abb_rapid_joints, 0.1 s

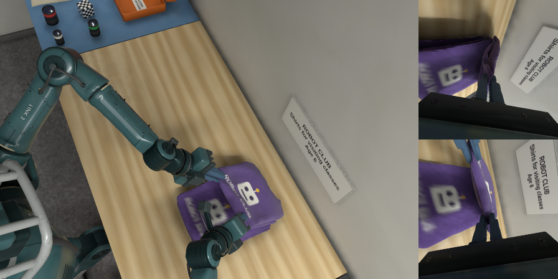R joints 101 43 -92 110 -119 59 -20, 568 -96 160, 71 29 -65, 67 0 74, 8. L joints 130 24 -127 106 -112 37 2, 566 34 161, 70 -30 -64, 67 0 74, 6. Torso joints 257. Base. Camera 292 -271 1134, 27 38 -88, 90 -42 10
T_ROB_R: MoveAbsJ [101.3,42.7,-92.2,109.9,-119.4,59.3,-19.5], vmax, fine, tool0;
T_ROB_R: g_MoveTo 7.9;
T_ROB_L: MoveAbsJ [129.6,23.7,-126.7,106.3,-112.4,37.4,2.2], vmax, fine, tool0;
T_ROB_L: g_MoveTo 6.4;
Set_torso [256.8];
Set_base [0.0,0.0,0.0];

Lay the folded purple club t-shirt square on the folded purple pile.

T_ROB_R: MoveAbsJ [99.8,44.2,-92.9,114.4,-123.6,59.9,-15.8], vmax, fine, tool0;
T_ROB_R: g_MoveTo 8.2;
T_ROB_L: MoveAbsJ [127.9,25.1,-126.2,111.2,-120.9,39.7,9.9], vmax, fine, tool0;
T_ROB_L: g_MoveTo 4.7;
Set_base [0.1,0.1,0.0];
